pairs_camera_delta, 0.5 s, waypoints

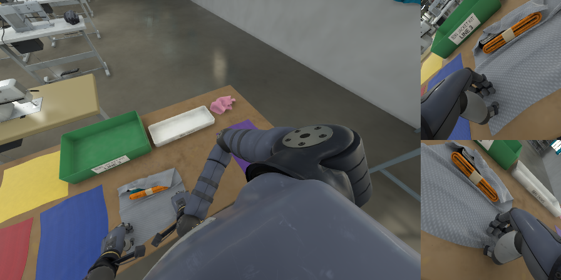R -129 299 626, 0 56 83, -50 -72 49, 21, tips 16 34 121, 21 68 124, 4 72 124, -12 71 122, -28 73 110. L -319 390 564, 0 56 83, 49 72 -49, 20, tips 17 -35 121, 21 -68 124, 4 -72 124, -12 -71 121, -28 -73 109. Base. Head -40 56. Camera 699, 0 -56 -83

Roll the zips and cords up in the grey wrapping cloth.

R: position x=+0 y=-1 z=+0 rotation rx=-0.4 ry=+0.3 rz=-0.3 grip=-13 thumb thumb_x=+0 thumb_y=+6 thumb_z=-1 index index_x=+0 index_y=-8 index_z=+0 middle middle_x=+0 middle_y=-7 middle_z=+0 ring ring_x=+0 ring_y=-8 ring_z=+0 little little_x=+0 little_y=-8 little_z=+0 | L: position x=-1 y=+0 z=+0 rotation rx=-0.6 ry=+0.1 rz=-0.1 grip=+15 thumb thumb_x=-1 thumb_y=+13 thumb_z=+3 index index_x=+0 index_y=-5 index_z=+2 middle middle_x=+0 middle_y=+0 middle_z=+1 ring ring_x=+0 ring_y=-1 ring_z=+0 little little_x=+0 little_y=-2 little_z=+0 | base forward=+0 left=+0 turn_left=+0.0
